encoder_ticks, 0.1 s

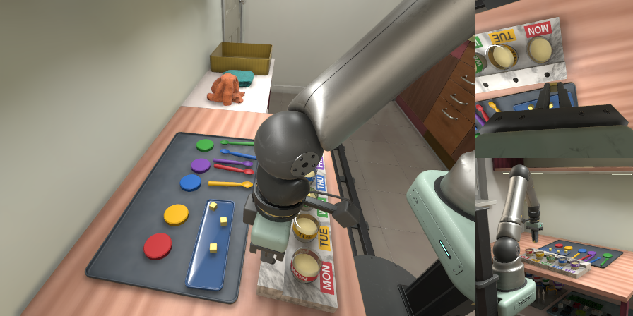R joints -21 31 5 99 -3 50 37, 522 219 109, 1 0 -100, 17 98 1, 15. Torso joints 475. Base. Camera 549 442 491, 10 -77 -63, -99 -13 1
1812,2398,2104,3175,2010,2614,2470,15,475,0,0,2048

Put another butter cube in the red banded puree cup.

1808,2330,2118,3264,2009,2602,2451,15,475,0,0,2048
